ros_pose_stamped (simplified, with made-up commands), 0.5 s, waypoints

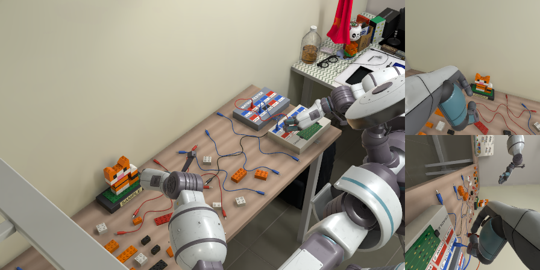R 598 -268 108, 80 6 -60, 0 100 10, 0, tips 24 44 133, 28 70 136, 9 56 79. L 636 400 277, 29 -50 -82, -86 -50 -1, 6, tips 24 -39 133, 26 -77 135, 9 -54 92. Camera -244 1157 1560, 50 -54 -68, -74 -67 -1
right_pose: {position: {x: 0.5977, y: -0.2679, z: 0.1084}, orientation: {x: 0.023, y: 0.894, z: 0.043, w: 0.446}}
right_gripper: {position: 0.0000}
right_thumb: {thumb_x: 0.0243, thumb_y: 0.0443, thumb_z: 0.1333}
right_index: {index_x: 0.0279, index_y: 0.0700, index_z: 0.1359}
right_middle: {middle_x: 0.0088, middle_y: 0.0560, middle_z: 0.0786}
left_pose: {position: {x: 0.6365, y: 0.3995, z: 0.2772}, orientation: {x: 0.826, y: -0.476, z: 0.264, w: 0.149}}
left_gripper: {position: 0.0059}
left_thumb: {thumb_x: 0.0241, thumb_y: -0.0394, thumb_z: 0.1332}
left_index: {index_x: 0.0263, index_y: -0.0772, index_z: 0.1352}
left_middle: {middle_x: 0.0089, middle_y: -0.0542, middle_z: 0.0923}

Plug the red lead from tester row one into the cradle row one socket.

right_pose: {position: {x: 0.5983, y: -0.2684, z: 0.0783}, orientation: {x: 0.022, y: 0.894, z: 0.044, w: 0.446}}
right_gripper: {position: 0.0005}
right_thumb: {thumb_x: 0.0253, thumb_y: 0.0539, thumb_z: 0.1284}
right_index: {index_x: 0.0292, index_y: 0.0609, index_z: 0.1306}
right_middle: {middle_x: 0.0088, middle_y: 0.0560, middle_z: 0.0785}
left_pose: {position: {x: 0.6367, y: 0.3995, z: 0.2770}, orientation: {x: 0.826, y: -0.476, z: 0.263, w: 0.149}}
left_gripper: {position: 0.0058}
left_thumb: {thumb_x: 0.0242, thumb_y: -0.0394, thumb_z: 0.1332}
left_index: {index_x: 0.0262, index_y: -0.0769, index_z: 0.1351}
left_middle: {middle_x: 0.0089, middle_y: -0.0542, middle_z: 0.0924}
